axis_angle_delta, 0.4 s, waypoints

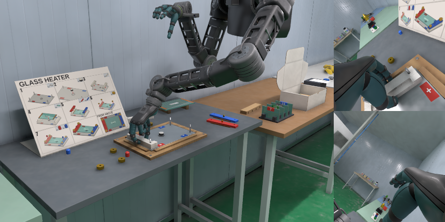R 419 41 449, 46 54 -70, 44 54 71, 96, tips 15 -12 123, 21 106 124, 4 106 125, -13 107 122. L 561 227 35, -3 2 -100, -88 -47 2, 29, tips 15 -24 125, 24 -68 125, 6 -67 126, -10 -43 56. Base. Camera 746 1420 546, -22 -92 -31, -97 24 0

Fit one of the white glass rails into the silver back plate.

right position: 0.0 0.0 0.0
left position: 0.0 0.0 -0.2; gripper: 3.1; thumb: 0.0 0.2 0.0; index: 0.0 -0.2 0.0; middle: 0.0 -0.2 0.0; ring: 0.0 0.0 0.0
base: 0.0 0.0 0.0
